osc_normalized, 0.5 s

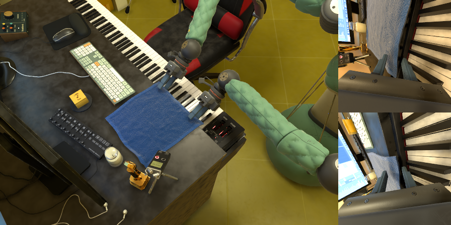R 691 -603 8, 82 0 -57, -57 0 -82, 40. L 693 -394 7, 81 -9 -57, -57 6 -82, 40. Camera 1074 -8 993, -28 -42 -87, -76 64 -7

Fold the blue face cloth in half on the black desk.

[0.004, 0.002, 0.003, 0.000, 0.000, 0.001, 1.00, 0.003, 0.003, 0.004, 0.000, 0.000, 0.001, 1.00]
